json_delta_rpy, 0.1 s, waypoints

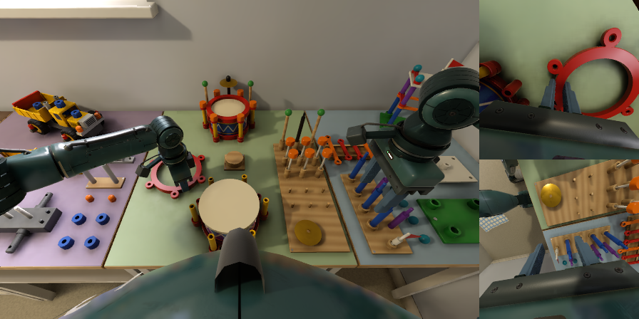R 342 -268 189, -1 -1 -100, 100 0 -1, 59. L 482 169 13, -1 0 -100, 89 45 -1, 15. Base. Head 0 48. Camera 108 0 545, 67 0 -74, 0 -100 0

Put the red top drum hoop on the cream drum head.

{"right": {"position": {"x": -0.3, "y": 0.7, "z": -0.3}, "rotation": {"roll": 0.3, "pitch": -0.4, "yaw": 0.4}}, "left": {"position": {"x": -0.4, "y": -0.1, "z": 23.1}, "grip": 0.08}, "base": {"forward": 0.3, "left": 0.0, "turn_left": 0.0}}
